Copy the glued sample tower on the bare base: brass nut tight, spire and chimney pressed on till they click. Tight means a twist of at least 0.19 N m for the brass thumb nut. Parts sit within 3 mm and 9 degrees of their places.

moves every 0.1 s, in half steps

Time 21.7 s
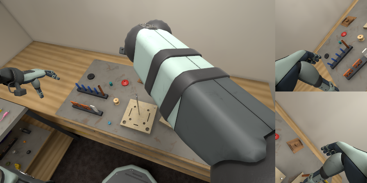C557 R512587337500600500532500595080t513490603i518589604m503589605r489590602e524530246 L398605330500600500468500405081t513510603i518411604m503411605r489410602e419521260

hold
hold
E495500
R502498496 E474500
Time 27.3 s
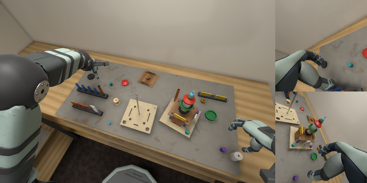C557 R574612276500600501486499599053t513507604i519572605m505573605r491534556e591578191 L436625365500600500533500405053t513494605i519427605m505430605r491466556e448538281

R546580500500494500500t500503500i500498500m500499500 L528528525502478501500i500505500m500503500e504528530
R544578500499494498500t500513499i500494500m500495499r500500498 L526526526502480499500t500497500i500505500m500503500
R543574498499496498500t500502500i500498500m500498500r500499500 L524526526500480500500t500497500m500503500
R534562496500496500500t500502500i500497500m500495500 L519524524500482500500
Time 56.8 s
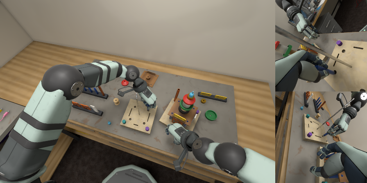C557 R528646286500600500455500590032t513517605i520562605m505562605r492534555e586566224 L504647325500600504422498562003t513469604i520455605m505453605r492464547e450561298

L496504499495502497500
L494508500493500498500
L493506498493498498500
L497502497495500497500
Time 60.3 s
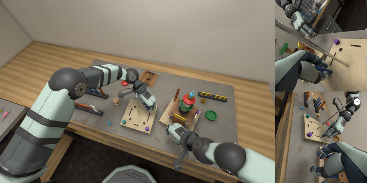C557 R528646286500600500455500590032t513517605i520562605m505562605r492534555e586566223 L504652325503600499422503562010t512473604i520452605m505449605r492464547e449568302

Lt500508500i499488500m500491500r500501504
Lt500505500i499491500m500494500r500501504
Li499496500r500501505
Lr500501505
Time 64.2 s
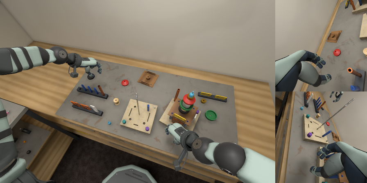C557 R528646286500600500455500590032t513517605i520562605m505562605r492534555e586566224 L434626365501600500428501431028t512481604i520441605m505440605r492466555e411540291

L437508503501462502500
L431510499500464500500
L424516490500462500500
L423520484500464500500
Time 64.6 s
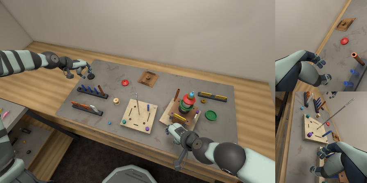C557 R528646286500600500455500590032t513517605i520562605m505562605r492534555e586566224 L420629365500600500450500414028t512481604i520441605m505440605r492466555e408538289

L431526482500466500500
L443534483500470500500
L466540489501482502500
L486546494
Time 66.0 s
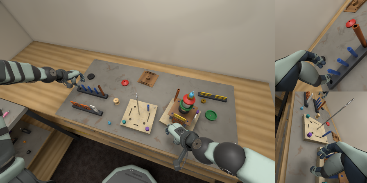C557 R528646286500600500455500590032t513517605i520562605m505562605r492534555e586566224 L407642363500600500468500405028t512481604i520441605m505440605r492466555e404543292

L501498498
hold
L501498498
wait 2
L501504498
L501512498
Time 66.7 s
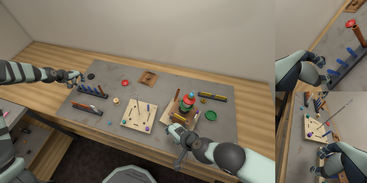C557 R528646286500600500455500590032t513517605i520562605m505562605r492534555e586566224 L408643362500600500468500405028t512481604i520441605m505440605r492466555e404543292

L501520496
L501522498t500499500i500501500
L501524498m500501500
L498526501
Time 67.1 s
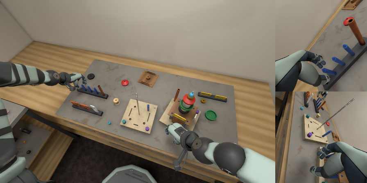C557 R528646286500600500455500590032t513517605i520562605m505562605r492534555e586566224 L408648362500600500468500405026t512480604i520441605m505441605r492466555e404546295

L498528499t501496499i500502499m500502499
L498528499t500499500i500501500m500501500
L499522498t500497500i500502500m500502500
L501516498t501494499i500503499m500503499r500500498
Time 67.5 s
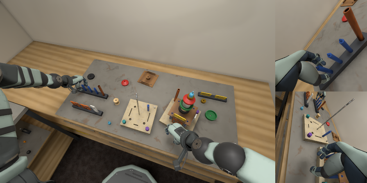C557 R528646286500600500455500590032t513517605i520562605m505562605r492534555e586566224 L408653363500600500469500405022t513478604i520443605m505443605r492466555e403549298

L501508498t500501500i501500500m501500500r500500501
Li500499500r500500501
Lr500500501
hold
hold
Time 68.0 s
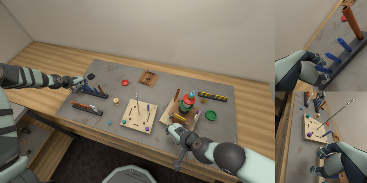C557 R528646286500600500455500590032t513517605i520562605m505562605r492534555e586566224 L408654363500600500468500405024t512479604i520443605m506442605r492466556e403550298

hold
L499498496
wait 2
Lt500499500i500501500m500501500
Lt500496500i500504500m500505500
hold
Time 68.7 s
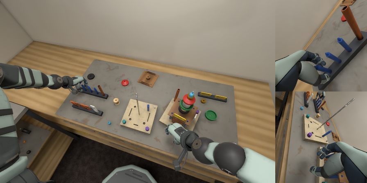C557 R528646286500600500455500590032t513517605i520562605m505562605r492534555e586566224 L408654362500600500468500405021t512478604i520444605m506444605r492466556e403550298

Lt500496500i500504500m500505500
Lt500497500i500504500m500505500
Lt500497500i500504500m500505500
Lt500497500i500504500m500505500
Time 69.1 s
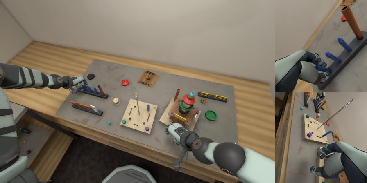C557 R528646286500600500455500590032t513517605i520562605m505562605r492534555e586566224 L408654362500600500468500405011t513474604i520449605m506450605r492466556e403550298

Lt500497500i500504500m499505500
Lt500497500i500504500m499505500
Lt500501500i500504500m499500500
Li500505500m500499499
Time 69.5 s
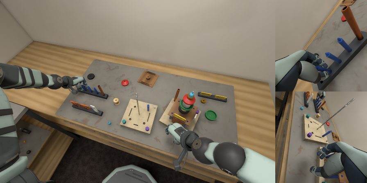C557 R528646286500600500455500590032t513517605i520562605m505562605r492534555e586566224 L408654362500600500468500405007t513473605i520453605m505454606r492466556e403550298

Lt500496499i500501499m500503498
Lt501489498i499502499m500506498r500500498
Lt501490498
Lt501490497i499503498r500500497
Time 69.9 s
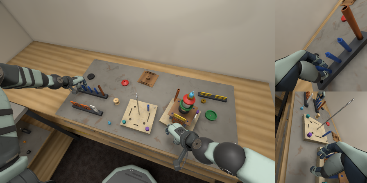C557 R528646286500600500455500590032t513517605i520562605m505562605r492534555e586566224 L408654362500600500468500405005t513471604i520453605m505454605r492466554e403550298

L499498498i499505498m500506497
L498498501t500491497r500500498
L499496502r500500498
L500488500r500500498
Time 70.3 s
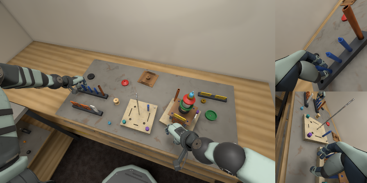C557 R528646286500600500455500590032t513517605i520562605m505562605r492534555e586566224 L407654363500600500468500405004t513471604i520454605m505454605r492466552e403550298

L502480499
L501474498r500500498
L501468498
L503452495
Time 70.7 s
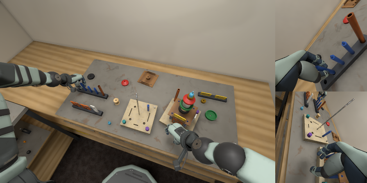C557 R528646286500600500455500590032t513517605i520562605m505562605r492534555e586566224 L408649363500600501468500405004t513471604i520454605m506454605r492466549e404547296

L505442488r500499498
L515448465500508500500
L528462438500518500500
L539472425500522500500
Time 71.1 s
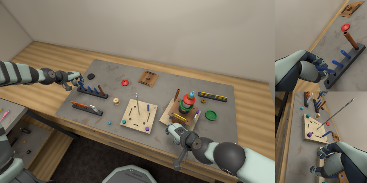C557 R528646286500600500455500590032t513517605i520562605m505562605r492534555e586566224 L411639356500600501463501407004t513471604i520454605m506454605r492465548e405538288

L547478424500522500500i499504498r500499499
L561486431500522500500
L570492441500524500500
L575494448499524498500
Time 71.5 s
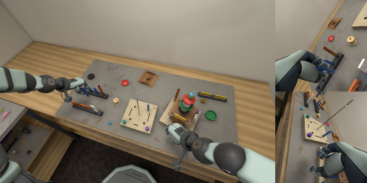C557 R528646286500600500455500590032t513517605i520562605m505562605r492534555e586566224 L423636342500600501448501414004t513471604i520454605m506454605r492464547e409532281

L574496454498522499500
L580498459500522500500
L582498460500524500500
L581496463500524500500
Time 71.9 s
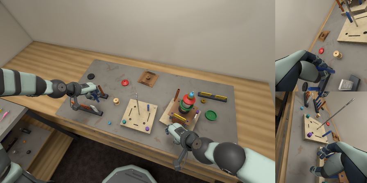C557 R528646286500600500455500590032t513517605i520562605m505562605r492534555e586566224 L440636333500600501435501424004t513471604i520454605m506454605r492464547e416529279

L581496463500522500500
L580498461499522498500
L579502457499522498500
L578504451499522498500t499491497i499503499m499506497r500499500
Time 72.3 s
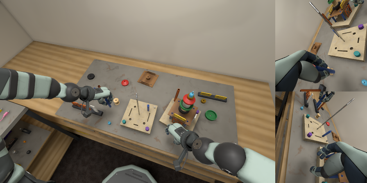C557 R528646286500600500455500590032t513517605i520562605m505562605r492534555e586566224 L457635325500600500423501436004t513471604i520454605m506454605r492464547e425528276

L576504447500520500500
L572504444500518500500
L567506444500516500500
L565510444500516500500
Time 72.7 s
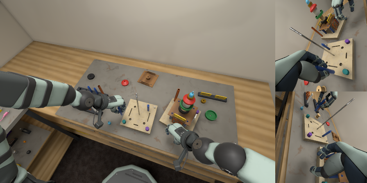C557 R528646286500600500455500590032t513517605i520562605m505562605r492534555e586566224 L472637314500600500415500447004t513470604i519453605m505454605r492463547e435528273

L566512446499514498500
L566512461499512498500e532508501
L566510477500510500500e522512510
L561510495e518516518
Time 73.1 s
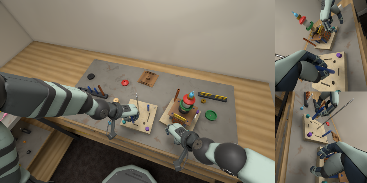C557 R528646286500600500455500590032t513517605i520562605m505562605r492534555e586566224 L487639305500600500411500455004t513470604i519453605m505454605r492463547e443530271

L554512506e517520522
L545514512e518522526
L534520511e515524529
L519522507e505524532
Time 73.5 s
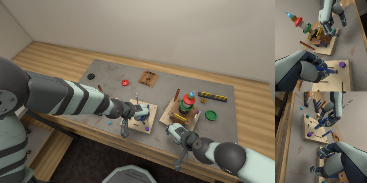C557 R528646286500600500455500590032t513517605i520562605m505562605r492534555e586566224 L497643307500600500411500455004t513470604i519453605m505454605r492463547e446534276

L505524505e500522531
L501518504
L500514500
hold
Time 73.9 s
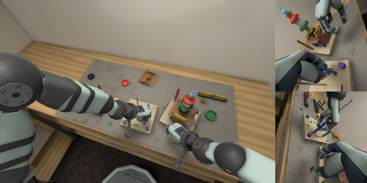C557 R528646286500600500455500590032t513517605i520562605m505562605r492534555e586566224 L498647308500600500411500455004t513470604i519453605m505454605r492463547e447537280

hold
hold
Lt498492497i500503499
hold
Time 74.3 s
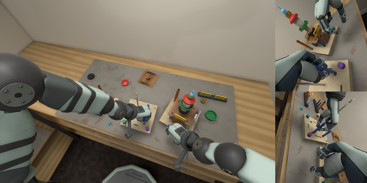C557 R528646286500600500455500590032t513517605i520562605m505562605r492534555e586566224 L498647308500600500411500455004t513470604i520453605m505454605r492463547e447538281

hold
hold
Lm500507496
L496498501
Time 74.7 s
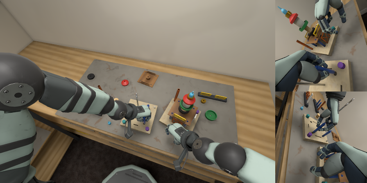C557 R528646286500600500455500590032t513517605i520562605m505562605r492534555e586566224 L498647308500600500411500455004t512471604i520453605m505454605r492463547e447538281

Lt500491497i499503499
hold
Lt500490497
hold
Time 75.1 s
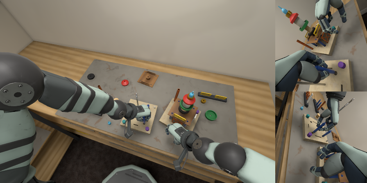C557 R528646286500600500455500590032t513517605i520562605m505562605r492534555e586566224 L498647308500600500411500455004t513471604i520454605m505455605r492463547e447537281

L497500497i499504499m500508496
L497502497t500489497
L496504495502500499500
L496506495504500499500t499488496
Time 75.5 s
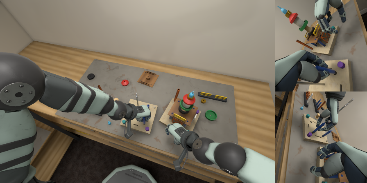C557 R528646286500600500455500590032t513517605i520562605m505562605r492534555e586566224 L498648308500600501411501455004t513471604i520454605m506454605r492463547e447538281

L496508493504500501500
hold
Lm498509495
Li499505498
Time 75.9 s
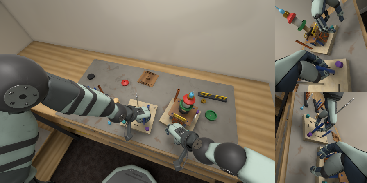C557 R528646286500600500455500590032t513517605i520562605m505562605r492534555e586566224 L498649307500600503411501455004t513471604i520454605m506454605r492463547e448538280

hold
hold
hold
L498498501501500498500
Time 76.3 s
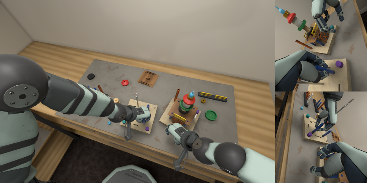C557 R528646286500600500455500590032t513517605i520562605m505562605r492534555e586566224 L498649307500600503411501455003t512470604i520454605m504456604r492463547e448538280

hold
hold
hold
L498498499502500499500
hold
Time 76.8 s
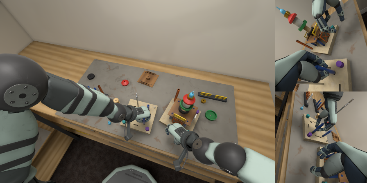C557 R528646286500600500455500590032t513517605i520562605m505562605r492534555e586566224 L498649308501600504411502455003t512470604i520454605m504456604r492463547e448538281

hold
hold
L498500499498500499500t500488496m501507497
hold
L498498499498500499500
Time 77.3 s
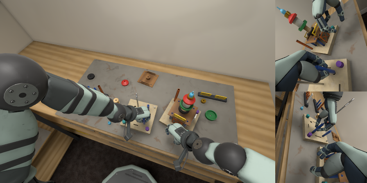C557 R528646286500600500455500590032t513517605i520562605m505562605r492534555e586566224 L498649308501600503411502455003t513470604i520453605m505455605r492463547e448538281

L498498499498500499500
hold
hold
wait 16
L496498499
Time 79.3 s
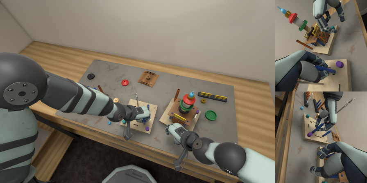C557 R528646286500600500455500590032t513517605i520562605m505562605r492534555e586566224 L498649308502600502411502455003t513470604i520453605m506455605r492463547e447538282

L496498501
L497498503
L497500505t501488496i498506498m499508496
hold
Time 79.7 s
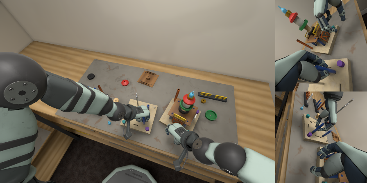C557 R528646286500600500455500590032t513517605i520562605m505562605r492534555e586566224 L497649308502600502411502455003t513470604i520453605m505456605r492463547e447539282

hold
L498498499
hold
hold
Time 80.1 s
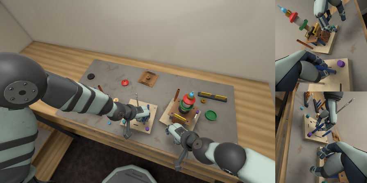C557 R528646286500600500455500590032t513517605i520562605m505562605r492534555e586566224 L497649308502600502411502455003t514470604i520453605m505456605r492463547e447539282

L498498499
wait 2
L497500497
L497502497t498488496m500506496
hold
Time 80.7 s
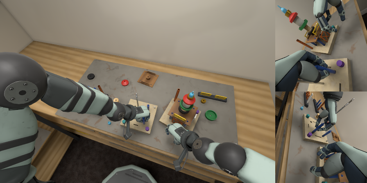C557 R528646286500600500455500590032t513517605i520562605m505562605r492534555e586566224 L497649308502600502411502455003t514470604i520453605m505456605r492463547e447539282

L498502499
L498504499
L498504499
hold
hold
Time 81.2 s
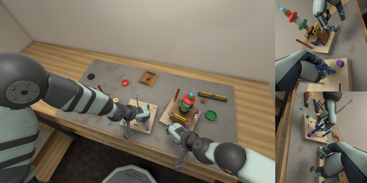C557 R528646286500600500455500590032t513517605i520562605m505562605r492534555e586566224 L497649308502600502411503455003t514470604i520453605m506456604r492463547e447539282

L498500499
L498498499
hold
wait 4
L498500501
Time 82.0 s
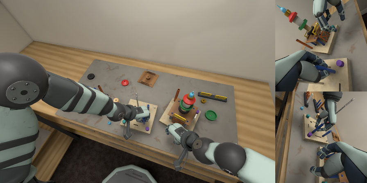C557 R528646286500600500455500590032t513517605i520562605m505562605r492534555e586566224 L497649308502600502411502455003t514470604i520453605m506456605r492463547e447539282

hold
L498502501
L498502499
L498502499
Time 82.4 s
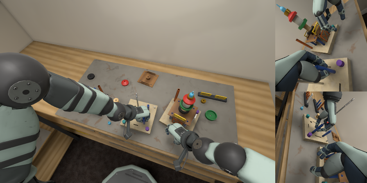C557 R528646286500600500455500590032t513517605i520562605m505562605r492534555e586566224 L497650309502600502411502455003t514470604i520453605m506456605r492463547e447539283

L497502497
hold
hold
hold
L499500498
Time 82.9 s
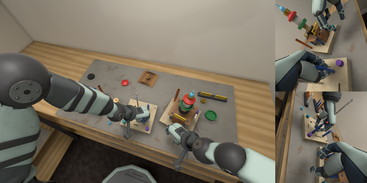C557 R528646286500600500455500590032t513517605i520562605m505562605r492534555e586566224 L497650308502600502411502455003t514470604i520453605m506456605r492463547e447540283

L499502496t497488496m499506497
L498504494
L498504494
L499504496
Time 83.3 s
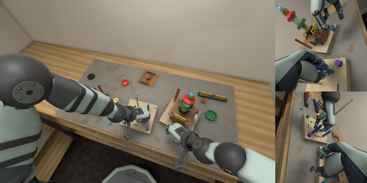C557 R528646286500600500455500590032t513517605i520562605m505562605r492534555e586566224 L498651308502600502411502455003t513470604i520453605m505456605r492463547e448540283

L499504498
L499504498
L498504501
hold
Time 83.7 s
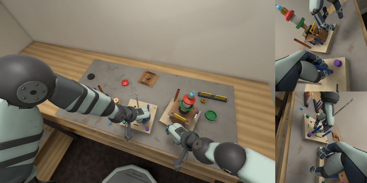C557 R528646286500600500455500590032t513517605i520562605m505562605r492534555e586566224 L498652308502600502411502455003t513470604i520453605m505456605r492463547e449541284

Lt498492497i499505498m500505498
Lt500497499i500502499m500502499
Lt500501500i500499500m500499500
hold
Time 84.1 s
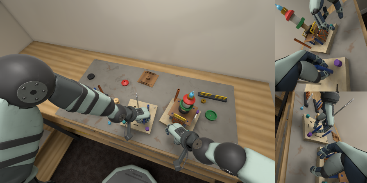C557 R528646286500600500455500590032t513517605i520562605m505562605r492534555e586566224 L498652308502600502411502455006t513471604i520452605m505455605r492463547e448541284

Lt500501500i499499500m500499500
Li500499500m500499500
Lt500503500i500497500m500496500
Lt500507500i500492500m500489500r500501502
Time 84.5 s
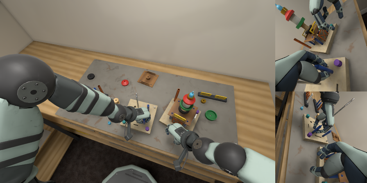C557 R528646286500600500455500590032t513517605i520562605m505562605r492534555e586566224 L498652308502600502411502455010t513473604i520450606m505452605r492463547e448541284

Lt500508500i500491500m500488500r500502505
Lt500505500i500494500m500492500r500502505
Lt500501500r500502506
Lr500501504
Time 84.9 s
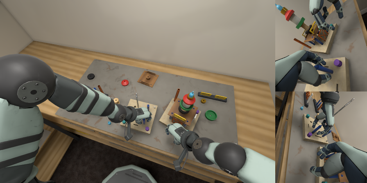C557 R528646286500600500455500590032t513517605i520562605m505562605r492534555e586566224 L498652308502600502411502455024t513479604i520442606m505442605r492466553e448541284

hold
hold
L498488499r500500501
L496478499
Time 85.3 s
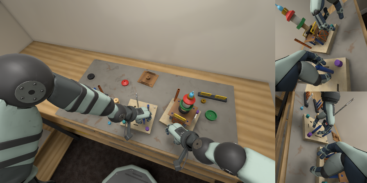C557 R528646286500600500455500590032t513517605i520562605m505562605r492534555e586566224 L498651308502600502411502455024t513479604i520442606m505442605r492466555e448540283

L496470499
L497462497
L496446493
L491436490t500501500i500499500m500499501
